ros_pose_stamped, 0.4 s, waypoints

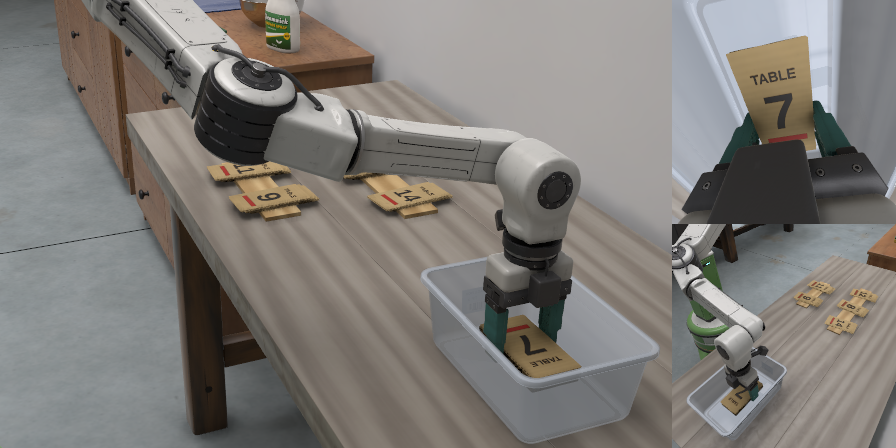R 728 -452 842, 0 0 -100, -100 3 0, 66. Base. Camera 113 -1283 1498, 36 82 -44, 92 -40 0
pose: {position: {x: 0.7281, y: -0.4522, z: 0.8423}, orientation: {x: -0.696, y: 0.718, z: 0.002, w: 0.000}}
gripper: {position: 0.0657}
base: {forward: 0.0000, left: 0.0000, turn_left: 0.000}

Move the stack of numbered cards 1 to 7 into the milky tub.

pose: {position: {x: 0.7281, y: -0.4522, z: 0.8183}, orientation: {x: -0.700, y: 0.715, z: 0.001, w: 0.000}}
gripper: {position: 0.0757}
base: {forward: 0.0003, left: -0.0003, turn_left: 0.001}
